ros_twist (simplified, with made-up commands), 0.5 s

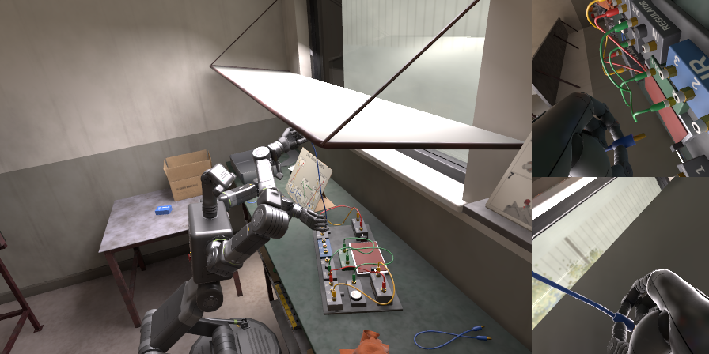R 513 -80 596, 89 -35 30, 37 93 0, 0, tips 18 35 105, 19 56 107, 6 45 63, -10 43 56, -22 41 51. L 564 -76 148, 92 -10 -37, 10 99 -2, 0, tips 17 -35 106, 19 -56 108, 6 -43 64, -10 -41 57, -21 -40 52. Base. Camera 65 -1259 1025, 18 89 -42, 96 -26 -13

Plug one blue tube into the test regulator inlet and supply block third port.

right_twist: {linear: {x: 0.042, y: -0.104, z: -0.070}, angular: {x: 0.26, y: 0.29, z: -0.14}}
right_gripper: {position: 0.000}
right_thumb: {thumb_x: 0.000, thumb_y: 0.000, thumb_z: 0.000}
right_index: {index_x: 0.000, index_y: 0.000, index_z: 0.000}
right_middle: {middle_x: 0.000, middle_y: 0.000, middle_z: 0.000}
right_ring: {ring_x: 0.000, ring_y: 0.000, ring_z: 0.000}
right_little: {little_x: 0.000, little_y: 0.000, little_z: 0.000}
left_twist: {linear: {x: -0.002, y: 0.000, z: 0.072}, angular: {x: 0.00, y: 0.00, z: 0.03}}
left_gripper: {position: 0.000}
left_thumb: {thumb_x: 0.000, thumb_y: 0.000, thumb_z: 0.000}
left_index: {index_x: 0.000, index_y: 0.000, index_z: 0.000}
left_middle: {middle_x: 0.000, middle_y: -0.004, middle_z: -0.001}
left_ring: {ring_x: 0.001, ring_y: -0.003, ring_z: -0.002}
left_little: {little_x: 0.000, little_y: 0.000, little_z: 0.000}
cmd_vel: {linear: {x: 0.000, y: 0.000}, angular: {z: 0.000}}
